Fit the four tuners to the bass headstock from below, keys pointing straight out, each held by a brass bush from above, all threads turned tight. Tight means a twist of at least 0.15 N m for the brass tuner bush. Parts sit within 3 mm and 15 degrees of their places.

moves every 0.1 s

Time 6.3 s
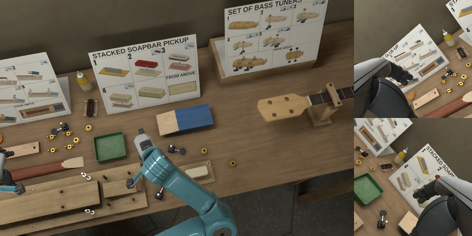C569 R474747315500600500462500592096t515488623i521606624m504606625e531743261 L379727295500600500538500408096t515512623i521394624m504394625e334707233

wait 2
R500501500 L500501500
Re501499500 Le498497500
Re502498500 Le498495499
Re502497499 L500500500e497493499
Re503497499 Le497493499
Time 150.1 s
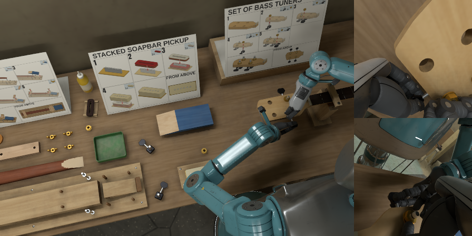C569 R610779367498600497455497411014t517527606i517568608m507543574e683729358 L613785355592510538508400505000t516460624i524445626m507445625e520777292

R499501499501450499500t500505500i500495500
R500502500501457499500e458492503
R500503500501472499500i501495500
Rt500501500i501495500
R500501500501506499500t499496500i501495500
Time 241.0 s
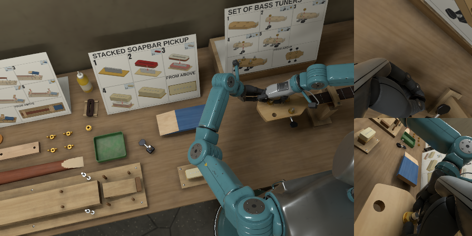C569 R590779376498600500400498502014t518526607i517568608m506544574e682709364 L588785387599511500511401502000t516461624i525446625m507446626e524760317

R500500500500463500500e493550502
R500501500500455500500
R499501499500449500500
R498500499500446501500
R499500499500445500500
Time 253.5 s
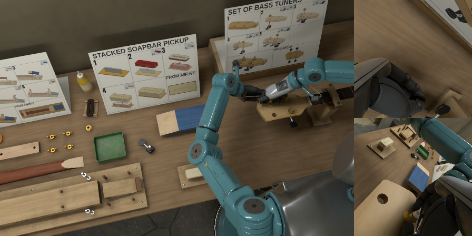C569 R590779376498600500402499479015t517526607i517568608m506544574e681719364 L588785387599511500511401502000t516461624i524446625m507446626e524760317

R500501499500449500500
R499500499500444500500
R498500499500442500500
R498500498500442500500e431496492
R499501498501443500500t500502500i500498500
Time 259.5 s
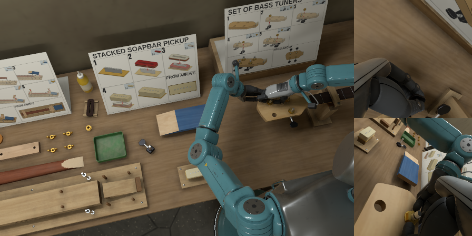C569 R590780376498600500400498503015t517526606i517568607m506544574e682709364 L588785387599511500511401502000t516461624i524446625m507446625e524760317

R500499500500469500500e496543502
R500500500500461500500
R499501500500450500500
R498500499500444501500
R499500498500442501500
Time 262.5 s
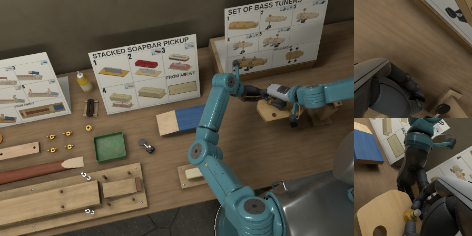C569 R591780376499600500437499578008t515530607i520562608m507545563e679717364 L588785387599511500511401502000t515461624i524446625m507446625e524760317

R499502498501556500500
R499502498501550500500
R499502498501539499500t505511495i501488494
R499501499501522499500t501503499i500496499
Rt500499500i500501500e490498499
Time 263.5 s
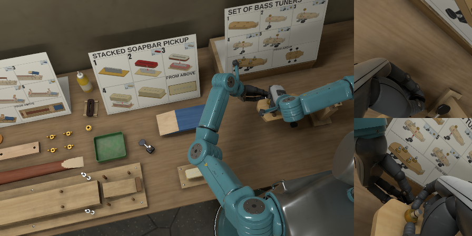C569 R591780376500600502510498600013t515527607i520566608m507545563e660721365 L588785387599511500511401502000t516461624i524446625m507446625e524760317

R500500500500482500500t499496500
R500499501501467500500
R500499502501454500500e542490501
R499499502500446501500i500499500
R500500501499443501500t501502500i499500500m500499503e544489495
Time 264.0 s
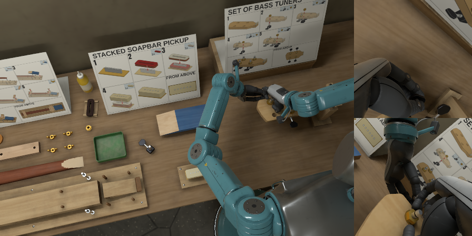C569 R591780376500600502449498586018t514523607i520568608m507545563e675718365 L588785387599511500511401502000t516461624i524446625m507446625e524760317

R500500500499444501500e531482495
R500500501500453501500t503501499i498499499m500499511
R499499502500462501500t502502499i498500500
R499499502500467501500t502502499m500498505
R498499501500468501500t501501500m500500503
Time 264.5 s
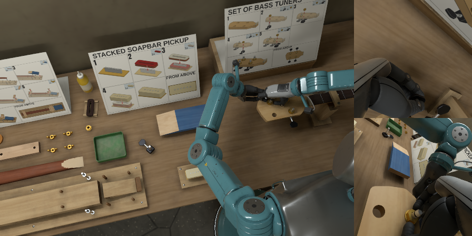C569 R591780376499600501402499522014t517526606i517567608m507543573e684711364 L588785387599511500511401502000t516461624i524446625m507446625e524760317

R498500501500467501500m499501503e497524501
R499500500500466500500m500501502e493536501
R500501499500463500500e485537501
R499500499500456500500t499500500
R499500499500450501500t500503500i501496500
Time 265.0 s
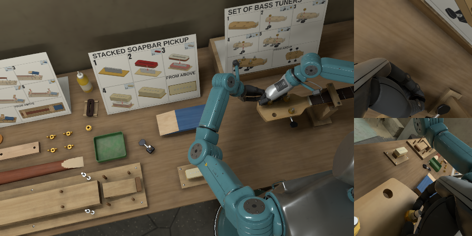C569 R591780376499600499410498456014t518526606i517567608m506543575e677726364 L588785387599511500511401502000t516461624i524446625m507446625e524760317

R498502499500452501500t500505500i501495500
R499503499500460500500i500495500
R500502500501478499500t500499500i501495500
R499502500501497499500i500495500
R500502500501514499500t500503498i501496498m500500499e516498501
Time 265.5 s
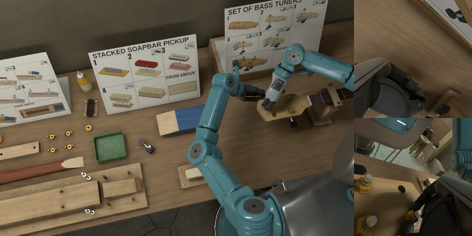C569 R590780376498600497445497417010t518527607i518561608m507543575e661729364 L588785387599511500511401502000t516461624i524446625m507446625e524760317

R501502501501523499500t500510496i501492495m500500497
R501502501501522499500t501516493i502488492
R500501500500520500500t502515493i503486492m500500497
R500501500500526500500t503516492i503484491m500500497e527495499 Li498507497m499508496
R501501500500531500500t502512495i502488494m500500498
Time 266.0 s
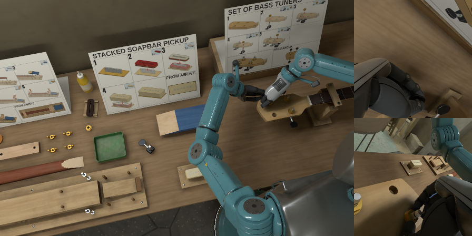C569 R590780376498600499416498446008t516530607i520562608m507543571e674727364 L588785387599511500511401502000t516461624i524446625m507446625e524760317

R501500499500521500500t501503499i499496498m500500501
Rt501499500i497501500
Rt501497500i499502499
Rt500496501
Rt500496501i499503500
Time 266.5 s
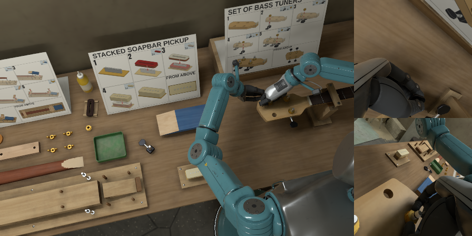C569 R590780376498600499408498462011t516528607i518563608m507543572e678726364 L588785387599511500511401502000t515461624i524446625m507446625e524760317

Rt500496500i499503500
R500500501500498500500
R500500501499490503500
R500499500498481505500t502504500i501496500m500500503
R500501500496476506500i501495500
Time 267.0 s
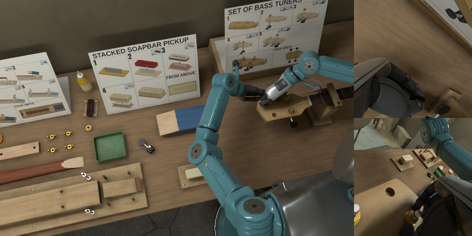C569 R590780376495600497414494449015t516524607i517566608m507543572e676728364 L588785387599511500511401502000t516461624i524446625m507446625e524760317

R499503500496478505500t502505500i501495500
R499503500498487503500t500504500i500495500
Rt500498500i500499500
R499504499500500500500t500507497i502491495m500500498
R499504500500503500500t501516493i504484490m500500497
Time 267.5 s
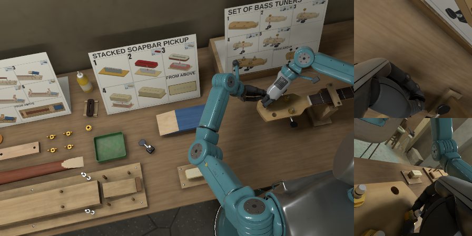C569 R590780376491599492427488433010t518528606i518561608m507543574e671731364 L588785387599511500511401502000t516461624i524446625m507446625e524760317

R500503500499508500500t501522490i504480487
R500503500499514500500m500500497e516498500
R499503500500519500500t502522488i505478485m500500497
R499504500500523500500m500500497
R499504499499525500500m500500497
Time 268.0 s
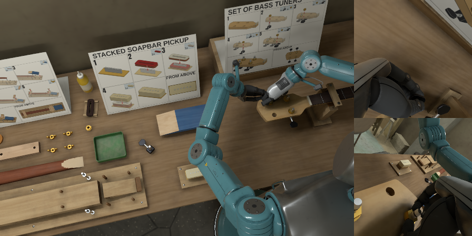C569 R590780377489599495412488454008t519530606i518561608m507544569e679730363 L588785387599511500511401502000t516461624i524446625m507446625e524760317

R500504499499525500500
R500504499500525500500m500500497
R499504499500525500500e516485498
R499504499499525500500t500521488m500500497
R499504499499525501500
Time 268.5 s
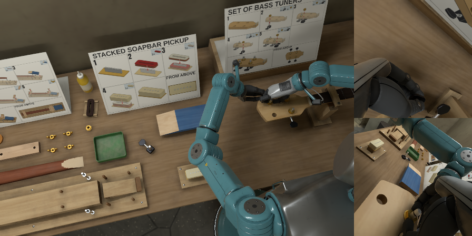C569 R591780377489599500401489497007t520530607i518561608m507544565e688723362 L588785387599511500511401502000t516461624i524446625m507446625e524760317

R500504499500525501500
R500504498500525501500m500501498
R499504499499525501500
R499504499499525501500
R499504499500525501500
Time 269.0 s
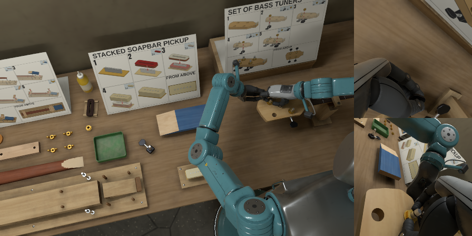C569 R591780377490599505409489540008t519530607i518562608m507545563e690722362 L588785387599511500511401502000t516461624i524446625m507446625e524760317

R499504499500525501500
R499504499500525501500
R499504500500524501500
R499504500500523500500
R499504500500522500500e482507503
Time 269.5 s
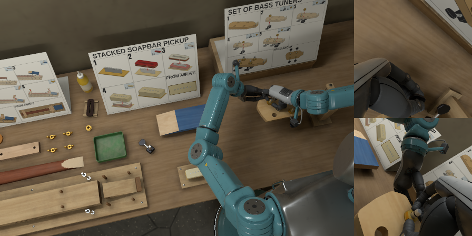C569 R591779376493599509434488574008t518530607i518562609m507545563e684729363 L588785387599511500511401502000t516461624i524446625m507446625e524760317

R499504500500522501500e481507502
R500504500500522501500e479508501
R500505501500522500500e478507501
R500505501500523500500e476507501
R501505501500523500500
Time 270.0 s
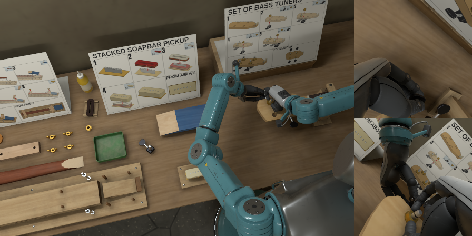C569 R591779376496599511467488594008t514530607i519562609m507545563e673731364 L588785387599511500511401502000t516461624i524446625m507446625e524760317

R501505501500523500500
R502505501501523500500
R502505501501523500500
R503505500500522500500e478502498
R503505500500521500500t510521487i504477484e479493499
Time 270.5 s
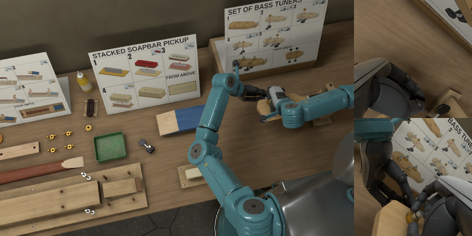C569 R590779376501599512505488599007t511531607i519562609m507545563e660734363 L588785387599511500511401502000t516461624i524446625m507446625e524760317

R504504500500520500500e481490499
R504504499500518500500t508516492i502483490e484491499
R504503499500511500500t502505498i500494498e491493500
R504502499t500499500i500501500e497494501
Rt500498500e501497501
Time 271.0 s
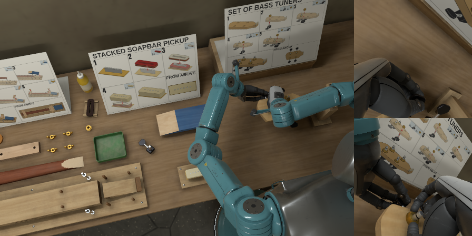C569 R591779376504599511527488596007t511531607i519562609m507545563e653729362 L588785387599511500511401502000t516461624i524446625m507446625e524760317

Rt500497500i500502499
Rt499496501i500502500
Rt500494502i499505500m500499502
Rt503493501i498505499m500499506
R500501500501497501500t506493500i498503499m500498507
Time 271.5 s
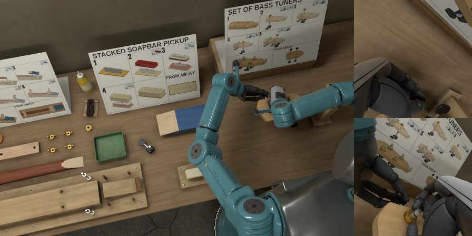C569 R592780376504599511528488595013t511528606i518567608m507544565e653729363 L588785387599511500511401502000t516461624i524446625m507446625e524760317

R499501500501485501500t507494500i499500499m500499507e513483505
R499500501500472501500t507496501m499500506
R500500501500461500500t505498500
R500501501500455501500t503499501
R501501501500452501500t501500500m500501501
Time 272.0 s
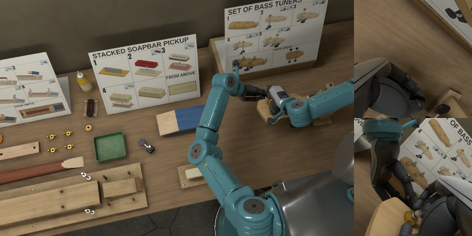C569 R591779377498599512475488596018t520523606i517568608m506543573e668722365 L588785387599511500511401502000t516461624i524446625m507446625e524760317

R500501501500451501500t499500500m500501501
R500501500500451501500t498501500e543486494
R500501500499453501500
R500501500499461501500t497501501
R499500501500469501500
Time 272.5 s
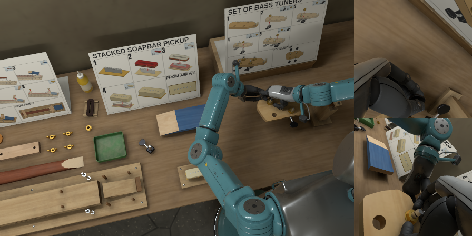C569 R591780376490599506412489546016t519525605i517568608m506544574e687714363 L588785387599511500511401502000t516461624i524446625m507446625e524760317

R499500500500473501500t498500502m501500501
R499501500500475501500t498499502
R498501501500478501500
R498501501500479500500t498499501e499520502
R499501501500478500500e504537501
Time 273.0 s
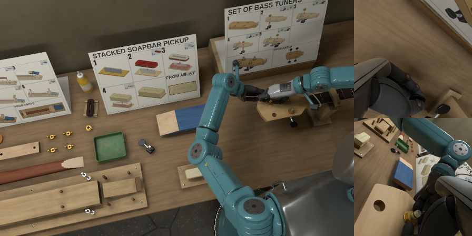C569 R590779376488599501401488505016t517525607i517568607m507544574e686711363 L588785387599511500511401502000t516461624i524446625m507446625e524760317

R500501500500477500500m499500500e501541500
R500501500500469500500e489543500
R500502500500459500500t500502500i500499500
R500503500499457501500t501505499i500495500
R499504499500462500500
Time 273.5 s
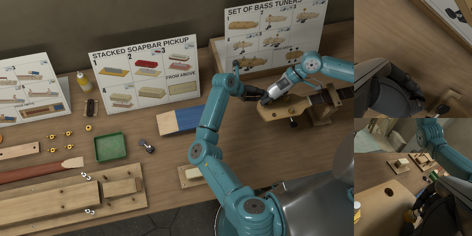C569 R590780376489599494416488447013t516527606i517567608m506544574e677729364 L588785387599511500511401502000t516461624i524446625m507446625e524760317

R499504498500476500500t501504500i500495500
Ri501495500
R500503499500498499500t500497501i500495500
R500503499500499499500t500497501i500499500
Rt501505499i501494497m500500499
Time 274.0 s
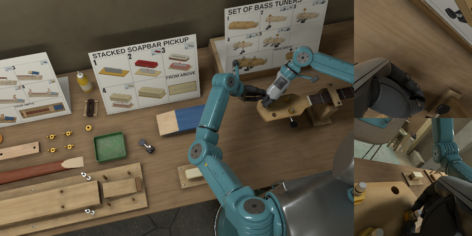C569 R590780376490599491429487431009t517529605i518561608m506544574e669730364 L588785387599511500511401502000t516461624i524446625m507446625e524760317

Rt502515495i503487492m500500497
Rt503522490i504481487
Rm500500497
Rt503522489i504478486m500500497
Rm500500497
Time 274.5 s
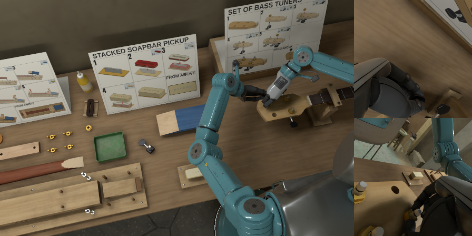C569 R590780376490599492429487431006t517531606i518561608m506544570e669730364 L588785387599511500511401502000t516461624i524446625m507446625e524760317

Ri504478485m500500497
hold
Rt504522487m500500497
hold
Rm500500497
hold
Rm500501498
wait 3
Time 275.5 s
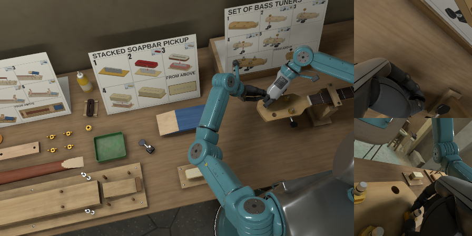C569 R590780376490599492429487430006t517532606i518561609m506545564e669730364 L588785387599511500511401502000t516461624i524446625m507446625e524760317

hold
hold
R499504499500505499500
R500504499500511499500
R500504499500515499500
R500504499499517499500e519497499
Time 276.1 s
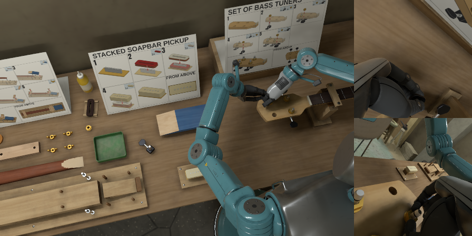C569 R590780376490599493419488442006t516532606i519561609m506545564e674730364 L588785387599511500511401502000t516461624i524446625m507446625e524760317

R499504500499517500500
R499504500500517500500
R499504500500518500500
R499504500500518499500
R499504500500518499500
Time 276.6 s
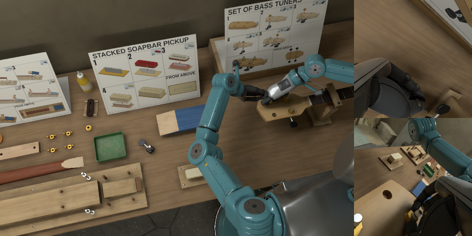C569 R590779376488599497406488468006t513532607i519562609m506545564e683727363 L588785387599511500511401502000t516461624i524446625m507446625e524760317

R499504501500519500500
R499505501500518500500
R499505501500517500500e508488499
R499504502499517500500
R499504502499516500500t510520489i503479486m500500499
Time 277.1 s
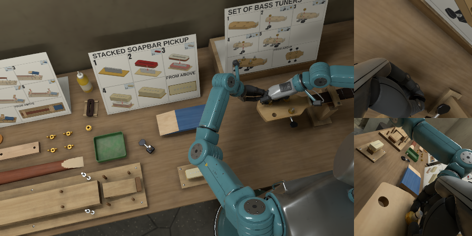C569 R591779376488599500401488495006t509532607i519562609m506545564e688722363 L588785387599511500511401502000t516461624i524446625m507446625e524760317

R499503503500511500500t506508496i501491495
Rt502500500i499500500m500500501
R499502503t502498500i500501500m500500501
Rt501497500i499502500
R499502501t500497501i500503500
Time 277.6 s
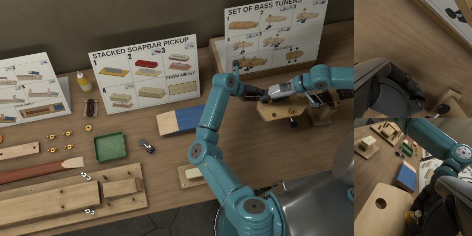C569 R590780376488599501401488502009t510530606i519563609m506545564e688720363 L588785387599511500511401502000t516461624i524446625m507446625e524760317

Rt500495501i500505500
Rt503494502i499505499m500499505
Rt506493501m500500506
Rt507496500i498500499m500500506 Lt501486495i499506498m499508497
R501498500t507494500i499501499m500500506 Lt500493498i500503499m499504499
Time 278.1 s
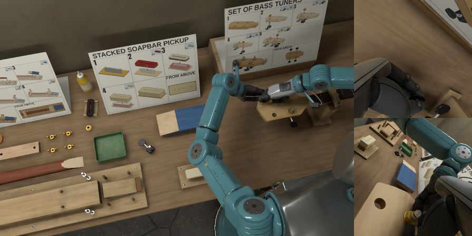C569 R590780377488599501401488502017t516524606i518568608m506544570e688720363 L588785387599511500511401502000t516461624i524446625m507446626e524760317

R501492500t505495500i499501499 Lt500501500i499500500m500500499
R500479500500501499500t502498500 Li500499500m500499500
R500467500500502498500t499502500 Lt500501500i500498500m500498500
R499463500500503496500t498504500m500500501e497473500 L497500499t500501500i500497500m500498500
R499465499499504495500t498503500e494472500 L493500499t500503500i500496500m500496500
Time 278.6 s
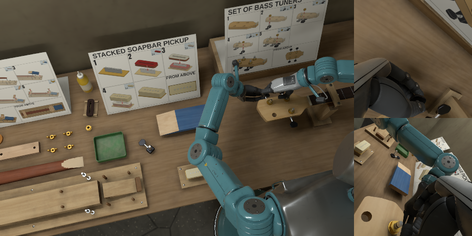C569 R590766377492600501401492506018t518523606i517569607m506544574e688712363 L587785387599511500511401502005t515463624i524443625m507443626e524760317

R499476499499503496500 L486500497t500508500i500492500m500492500
R500489500 L479500496t500507500m500493500
R500498501 L470497495500499500500
L462492494t500499500i500501500m499501500
L461487484500496500500t500502500i500498500m499499500
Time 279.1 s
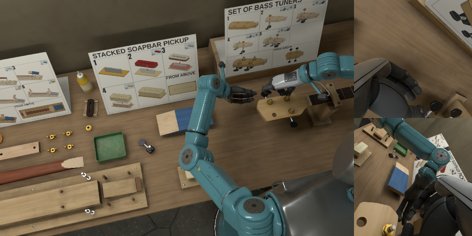C569 R590761377494600500400494508017t517524606i517569608m506544574e687707362 L572782384599511502511401502018t515469624i524437625m507437626e516759313

L469485468500491500500e461506460
L476485454501488500500i500498500
L479484449501487500500
L480484448500487500500
L480485449500487500500
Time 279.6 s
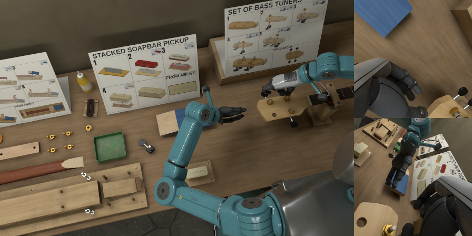C569 R590761377494600500400494508017t517524606i517569608m506544574e687707362 L560774361596512525512401504022t515472624i524435625m506435626e496761286

L481485450501487500500
L481485452501487499500
L486488461500490499500
L491492474500494500500
L495496487
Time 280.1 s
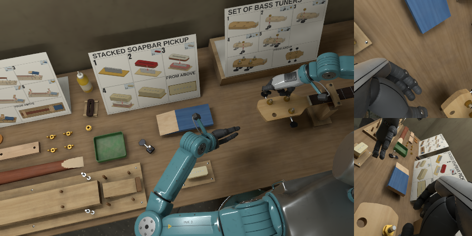C569 R590761376494600500400494508017t517524606i517569608m506544574e687707362 L552768341590512542511401505022t515472624i524435625m506435626e483748257

hold
hold
L500500500
hold
B500501500
B500504500
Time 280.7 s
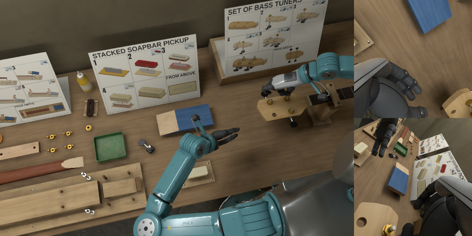C569 R590761376494600500400494508017t517524606i517569608m506544574e687707362 L552768341590512542511401505022t515472624i524435625m506435626e482746256

B500510500
B500516500
B500523499
B500529499
B500535499
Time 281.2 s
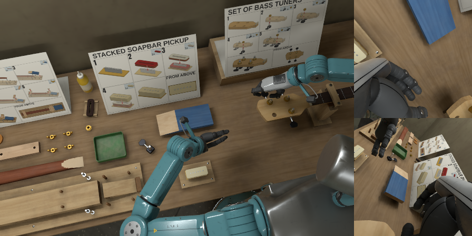C569 R579761374494600500400494508017t517524606i517569608m506544574e677707360 L540768338590512542511401505022t515472624i524435625m506435626e472746254

B500540499
B500545499
B500549499
B500554499
B500558499
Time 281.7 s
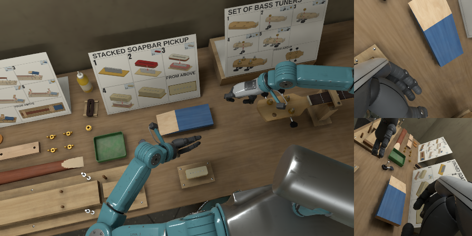C569 R553761368494600500401494508017t517524606i517569608m506544574e652707354 L514768332590512541511401505022t515472624i524435625m506435626e447746248

B500562499
B500565498
B501567498
B501569498
B500570499
